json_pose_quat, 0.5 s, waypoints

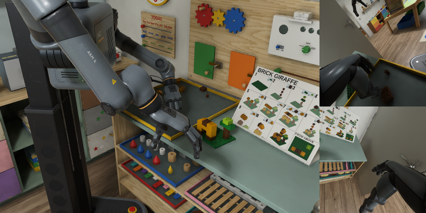R 395 -315 986, 0 0 -100, 100 0 0, 96, tips 17 -13 122, 29 106 123, 6 107 125, -18 107 121. L 340 252 772, 5 -12 -99, -39 91 -13, 50, tips 17 -14 123, 27 -80 124, 6 -80 124, -13 -41 66. Base. Camera 438 -987 1464, -11 88 -47, 99 12 -1
{"right": {"position": [0.395, -0.315, 0.986], "rotation": [0.000, -0.707, -0.707, 0.000], "gripper": 0.096, "thumb": [0.017, -0.013, 0.122], "index": [0.029, 0.106, 0.123], "middle": [0.006, 0.107, 0.125], "ring": [-0.018, 0.107, 0.121]}, "left": {"position": [0.340, 0.252, 0.772], "rotation": [0.015, -0.201, 0.977, -0.064], "gripper": 0.050, "thumb": [0.017, -0.014, 0.123], "index": [0.027, -0.080, 0.124], "middle": [0.006, -0.080, 0.124], "ring": [-0.013, -0.041, 0.066]}, "base": [0.000, 0.000, 0.000]}

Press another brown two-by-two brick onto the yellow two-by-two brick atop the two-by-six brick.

{"left": {"position": [0.328, 0.275, 0.755], "rotation": [0.003, -0.210, 0.978, -0.008], "thumb": [0.017, -0.013, 0.123], "index": [0.026, -0.080, 0.124], "ring": [-0.013, -0.041, 0.067]}, "base": [0.000, 0.000, 0.001]}
